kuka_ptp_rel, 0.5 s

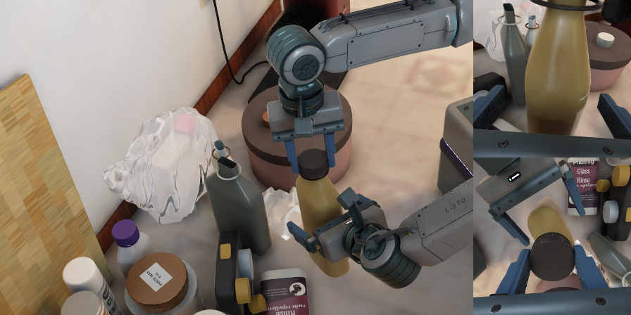R joints 15 -11 81 -5 -98 107, 552 -127 331, -2 9 -100, 97 -25 -4, 48. L joints 25 -13 24 -111 55 -122, 549 -109 214, 16 -89 -43, -98 -18 0, 110. Torso joints 401. Camera 783 556 1110, -11 -69 -72, -94 30 -15

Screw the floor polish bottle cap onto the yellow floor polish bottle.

R: PTP_REL {A1 -0.21, A2 0.00, A3 0.36, A4 0.11, A5 0.19, A6 -0.05}
R: GRIP(38.2)
L: PTP_REL {A1 0.11, A2 0.05, A3 -0.16, A4 0.04, A5 0.04, A6 0.00}
L: GRIP(70.0)
